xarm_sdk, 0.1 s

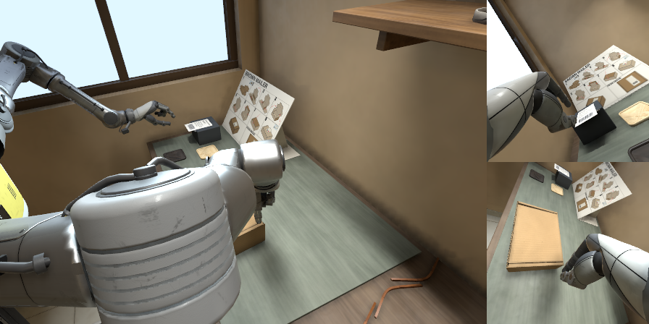R 636 -127 162, -8 -15 -98, 48 86 -18, 0, tips 17 43 134, 19 56 136, 7 47 74, -11 44 65. L 564 588 145, 76 -1 -66, -66 0 -76, 10, tips 15 -32 134, 17 -69 135, 7 -47 80, -11 -43 71. Base. Camera 417 -584 690, 31 76 -58, 91 -42 -6
right.set_servo_cartesian([636.2, -126.7, 162.2, -169.9, 0.1, 150.8])
right.set_gripper_position(0)
right.move_thumb(17.3, 42.7, 133.7)
right.move_index(18.6, 55.5, 135.6)
right.move_middle(7.2, 47.0, 73.8)
right.move_ring(-10.6, 44.5, 65.4)
left.set_servo_cartesian([563.7, 587.5, 144.7, -131.0, -0.2, -90.3])
left.set_gripper_position(85)
left.move_thumb(15.4, -31.6, 134.1)
left.move_index(16.7, -69.1, 135.1)
left.move_middle(6.5, -47.2, 80.3)
left.move_ring(-10.6, -43.2, 71.4)
base.move(0.0, 0.0, 0.0)

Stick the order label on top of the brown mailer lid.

right.set_servo_cartesian([636.8, -126.2, 162.0, -169.9, 0.1, 150.8])
right.move_thumb(18.0, 46.2, 132.6)
right.move_index(18.8, 52.5, 134.4)
right.move_middle(7.2, 47.0, 73.7)
right.move_ring(-10.7, 44.4, 65.4)
left.set_servo_cartesian([577.5, 586.7, 117.0, -127.9, 0.0, -90.0])
left.set_gripper_position(86)
left.move_thumb(15.8, -31.5, 134.1)
left.move_index(16.4, -69.7, 135.2)
left.move_middle(6.5, -47.1, 80.2)
left.move_ring(-10.6, -43.3, 70.9)
base.move(0.0, 0.1, 0.0)
